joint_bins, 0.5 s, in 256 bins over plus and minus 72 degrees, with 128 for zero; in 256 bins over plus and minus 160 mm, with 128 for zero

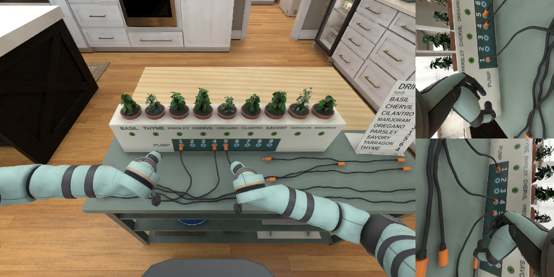R joints 34 35 -60 114 24 -100 56, 448 -132 840, 34 -51 -79, 82 57 -1, 8, tips 15 25 91, 15 54 91, 5 37 62. L joints 54 54 -77 126 43 -111 84, 444 204 897, 29 57 -77, -89 45 0, 8, tips 14 -25 90, 15 -54 91, 5 -37 62. Torso joints 286. Base. Head 0 45. Camera 116 0 1411, 65 0 -76, 0 -100 0

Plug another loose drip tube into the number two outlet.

110 116 137 126 118 99 149 27 128 128 128 128 128 128 128 128 128 128 128 128 128 128 128 128 25 128 128 128 128 128 128 128 128 128 128 128 128 128 128 128
